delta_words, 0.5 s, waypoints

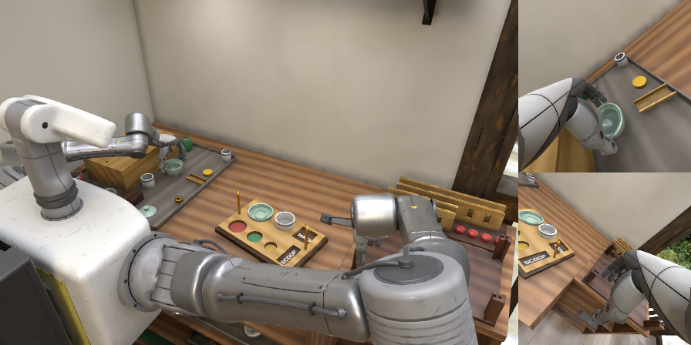R 229 690 667, 0 100 0, 41 0 91, 70, tips 12 8 134, 25 94 136, 6 94 135, -11 94 131. L -328 814 1237, 1 100 1, -51 2 -86, 82, tips 11 -3 134, 25 -102 136, 7 -100 135, -11 -44 71. Base. Camera 866, -1 57 82, 100 2 0

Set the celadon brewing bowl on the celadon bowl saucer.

R right 0 open 1t500499500m500500500r500500500 L right 1 down 1 tipaway 0 close 5t500500500i500504500m500503500r500500501 B500500500
